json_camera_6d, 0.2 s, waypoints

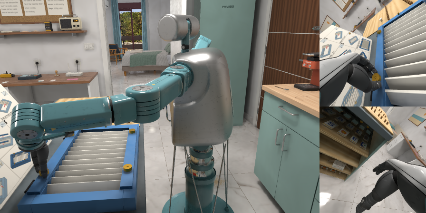R 81 7 1627, 10 95 31, -96 0 30, 96, tips 15 -12 123, 21 106 124, 4 106 125. L -346 188 673, 2 94 33, 58 26 -77, 22, tips 15 -27 125, 22 -65 126, 4 -62 125. Base. Camera 1340, -2 -94 -33
{"right": {"position": [0.081, 0.007, 1.627], "rotation": [-0.279, 0.322, -0.905, -0.955, 0.004, 0.296], "gripper": 0.096, "thumb": [0.015, -0.012, 0.123], "index": [0.021, 0.106, 0.124], "middle": [0.004, 0.106, 0.125]}, "left": {"position": [-0.346, 0.188, 0.673], "rotation": [0.815, -0.207, 0.541, 0.579, 0.261, -0.772], "gripper": 0.022, "thumb": [0.015, -0.027, 0.125], "index": [0.022, -0.065, 0.126], "middle": [0.004, -0.062, 0.125]}, "base": [0.000, 0.000, 0.000]}

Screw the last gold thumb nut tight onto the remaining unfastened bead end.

{"right": {"position": [0.081, 0.007, 1.626], "rotation": [-0.279, 0.323, -0.904, -0.956, -0.003, 0.294], "gripper": 0.096, "thumb": [0.015, -0.012, 0.123], "index": [0.021, 0.106, 0.124], "middle": [0.004, 0.106, 0.125]}, "left": {"position": [-0.345, 0.189, 0.674], "rotation": [0.221, -0.329, 0.918, 0.975, 0.046, -0.218], "gripper": 0.034, "thumb": [0.015, -0.022, 0.125], "index": [0.022, -0.070, 0.126], "middle": [0.004, -0.070, 0.126]}, "base": [0.000, -0.001, 0.000]}
